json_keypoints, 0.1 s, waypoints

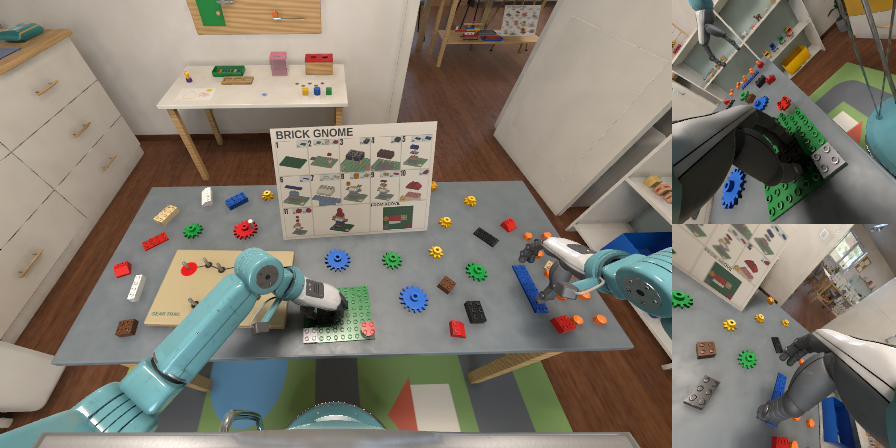R 389 -401 145, 1 0 -100, 99 -15 1, 74, tips 15 2 124, 24 89 126, 6 91 125. L 355 27 26, 1 -1 -100, -6 100 -1, 30, tips 16 -24 125, 25 -69 126, 8 -69 126. Base. Head 0 52. Camera 138 0 632, 62 0 -78, 0 -100 0
{"right": {"points": [388.9, -400.4, 264.5, 343.2, -394.1, 144.2, 435.8, -407.8, 144.8], "thumb": [15.5, 1.6, 124.4], "index": [23.7, 89.2, 125.5], "middle": [6.5, 91.3, 125.4]}, "left": {"points": [354.5, 28.1, 146.1, 354.0, 52.1, 26.0, 357.0, 2.6, 26.3], "thumb": [15.6, -24.3, 124.5], "index": [24.9, -69.0, 125.6], "middle": [7.5, -68.9, 125.6]}, "base": [0.0, 0.0, 0.000], "head": [0.000, 0.901]}

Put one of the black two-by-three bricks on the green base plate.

{"right": {"points": [387.7, -396.4, 259.8, 349.2, -391.2, 139.6, 427.5, -402.8, 140.0], "thumb": [15.4, 10.7, 124.4], "index": [23.6, 83.1, 125.7], "middle": [6.5, 82.2, 125.4]}, "left": {"points": [355.0, 26.7, 152.8, 353.6, 56.7, 33.0, 356.7, -2.1, 32.7], "thumb": [15.5, -18.9, 124.5], "index": [24.5, -74.4, 125.6], "middle": [7.4, -74.4, 125.6]}, "base": [-0.1, 0.5, 0.000], "head": [-0.006, 0.903]}
